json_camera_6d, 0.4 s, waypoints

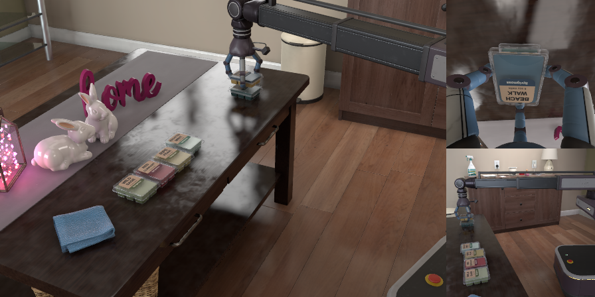R 66 -241 1878, 3 86 52, -88 27 -40, 77, tips 0 -54 147, 39 21 146, -37 20 146. Camera 822, -3 -86 -51
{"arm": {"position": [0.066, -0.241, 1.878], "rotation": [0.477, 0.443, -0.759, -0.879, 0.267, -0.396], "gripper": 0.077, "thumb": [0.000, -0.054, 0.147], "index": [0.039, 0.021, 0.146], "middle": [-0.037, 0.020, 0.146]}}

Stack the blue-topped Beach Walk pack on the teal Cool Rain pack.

{"arm": {"position": [0.067, -0.229, 1.885], "rotation": [0.477, 0.443, -0.759, -0.879, 0.268, -0.395], "gripper": 0.063, "thumb": [0.000, -0.053, 0.147], "index": [0.039, 0.020, 0.146], "middle": [-0.037, 0.019, 0.146]}}
